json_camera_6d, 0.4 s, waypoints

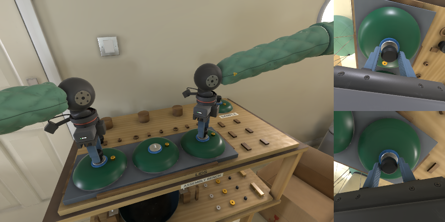R 140 75 589, 5 88 47, 52 -42 74, 42. L -228 139 501, 4 88 47, -24 -45 86, 42. Base. Camera 455, -4 -88 -47
{"right": {"position": [0.140, 0.075, 0.589], "rotation": [-0.850, -0.215, 0.480, 0.524, -0.424, 0.738], "gripper": 0.042}, "left": {"position": [-0.228, 0.139, 0.501], "rotation": [-0.971, 0.149, -0.188, -0.236, -0.453, 0.860], "gripper": 0.042}, "base": [0.000, 0.000, 0.000]}

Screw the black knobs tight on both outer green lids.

{"right": {"position": [0.140, 0.076, 0.588], "rotation": [-0.944, 0.194, -0.267, -0.326, -0.434, 0.840], "gripper": 0.042}, "left": {"position": [-0.228, 0.140, 0.501], "rotation": [-0.393, 0.451, -0.802, -0.919, -0.153, 0.364], "gripper": 0.042}, "base": [0.000, 0.000, 0.000]}
